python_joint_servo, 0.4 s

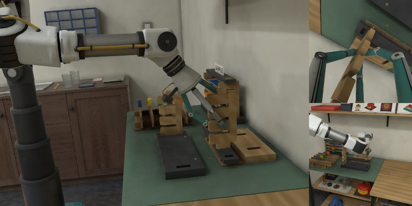R joints 37 55 -39 77 -125 52 102, 698 -412 924, 58 0 -82, 0 100 0, 13, tips 0 -15 201, 10 5 198, -12 4 198. Torso joints 494. Base. Camera 475 -1205 1215, 4 97 -26, 99 -7 -8
arm.servo_j([0.650, 0.952, -0.686, 1.340, -2.186, 0.911, 1.785])
arm.gripper.move(0.013)
arm.move_thumb(0.000, -0.015, 0.201)
arm.move_index(0.010, 0.005, 0.198)
arm.move_middle(-0.012, 0.004, 0.198)
torso.move(0.494)
base.move(0.000, 0.000, 0.000)

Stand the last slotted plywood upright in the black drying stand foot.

arm.servo_j([0.379, 1.224, -0.642, 1.617, -2.131, 0.767, 1.932])
arm.gripper.move(0.000)
arm.move_thumb(0.000, 0.004, 0.194)
arm.move_index(0.004, -0.008, 0.194)
arm.move_middle(-0.004, -0.011, 0.193)
